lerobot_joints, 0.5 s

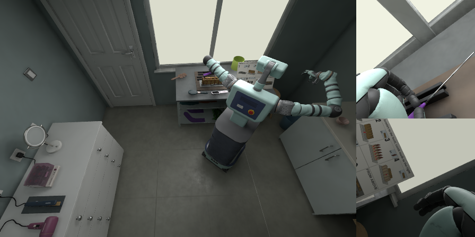R joints 69 82 -36 99 -91 60 135, 589 -258 1065, 38 12 -92, 49 82 30, 72, tips 13 -3 105, 17 81 105, 4 82 105. L joints 71 98 -97 92 -142 55 -91, 457 617 781, 0 1 -100, -43 -90 -1, 0, tips 15 -31 91, 16 -45 91, 5 -37 54. Torso joints 179. Base. Camera -936 -106 1996, 41 39 -82, 65 -76 -4
{"right_j1.pos": 69.4, "right_j2.pos": 81.8, "right_j3.pos": -35.6, "right_j4.pos": 99.3, "right_j5.pos": -90.8, "right_j6.pos": 60.2, "right_j7.pos": 134.5, "right_grip.pos": 90, "right_thumb_x.pos": 12.7, "right_thumb_y.pos": -3.3, "right_thumb_z.pos": 104.7, "right_index_x.pos": 17.3, "right_index_y.pos": 81.5, "right_index_z.pos": 105.5, "right_middle_x.pos": 3.6, "right_middle_y.pos": 81.7, "right_middle_z.pos": 105.4, "left_j1.pos": 70.6, "left_j2.pos": 97.6, "left_j3.pos": -96.7, "left_j4.pos": 92.1, "left_j5.pos": -141.7, "left_j6.pos": 55.2, "left_j7.pos": -90.8, "left_grip.pos": 0, "left_thumb_x.pos": 14.7, "left_thumb_y.pos": -31.0, "left_thumb_z.pos": 90.6, "left_index_x.pos": 15.8, "left_index_y.pos": -45.3, "left_index_z.pos": 91.3, "left_middle_x.pos": 5.4, "left_middle_y.pos": -37.0, "left_middle_z.pos": 54.0, "t1.pos": 179.4, "forward.pos": 0.0, "left.pos": 0.0, "turn_left.pos": 0.0}

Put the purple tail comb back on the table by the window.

{"right_j1.pos": 69.4, "right_j2.pos": 81.8, "right_j3.pos": -35.6, "right_j4.pos": 99.3, "right_j5.pos": -90.8, "right_j6.pos": 60.1, "right_j7.pos": 134.5, "right_grip.pos": 90, "right_thumb_x.pos": 12.7, "right_thumb_y.pos": -3.2, "right_thumb_z.pos": 104.7, "right_index_x.pos": 17.2, "right_index_y.pos": 81.6, "right_index_z.pos": 105.4, "right_middle_x.pos": 3.7, "right_middle_y.pos": 81.4, "right_middle_z.pos": 105.4, "left_j1.pos": 71.5, "left_j2.pos": 98.9, "left_j3.pos": -96.2, "left_j4.pos": 93.0, "left_j5.pos": -141.0, "left_j6.pos": 56.3, "left_j7.pos": -92.6, "left_grip.pos": 1, "left_thumb_x.pos": 15.1, "left_thumb_y.pos": -35.1, "left_thumb_z.pos": 88.5, "left_index_x.pos": 16.6, "left_index_y.pos": -40.5, "left_index_z.pos": 89.1, "left_middle_x.pos": 5.4, "left_middle_y.pos": -37.7, "left_middle_z.pos": 52.7, "t1.pos": 179.4, "forward.pos": 0.0, "left.pos": 0.0, "turn_left.pos": 0.0}
